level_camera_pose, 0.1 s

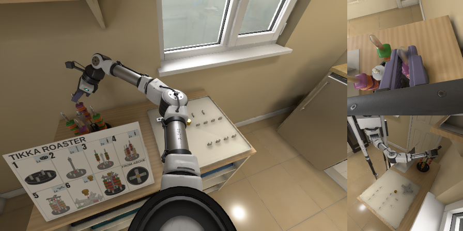R -462 407 490, -73 64 -26, -34 0 94, 11. Base. Head 8 47. Camera 655, 0 73 68, 100 0 0
R384602373427564474466500594011 B500500500 E500500

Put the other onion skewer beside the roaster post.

R385606373427564474466500594000
